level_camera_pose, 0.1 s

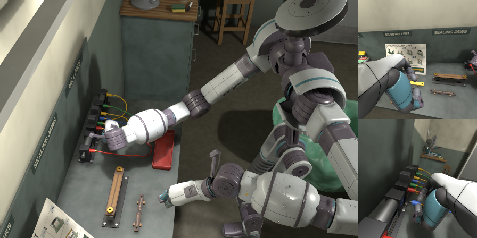R -284 1407 1350, -35 91 24, 13 -21 97, 0, tips 25 45 132, 27 72 135, 9 56 78. L 52 1128 810, -16 90 40, 93 0 36, 11, tips 24 -36 133, 26 -80 135, 9 -55 93. Base. Camera 1464, 4 68 73, 100 -5 0
R429852588465591524513479597000t500500500i500500500m500500500 L513782452484590540593500536011t500500500i500500500m500500500 B500500500

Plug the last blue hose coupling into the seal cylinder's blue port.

R429852587t503513494i503487493m500500499 L513782452484590540593500536012t500501500
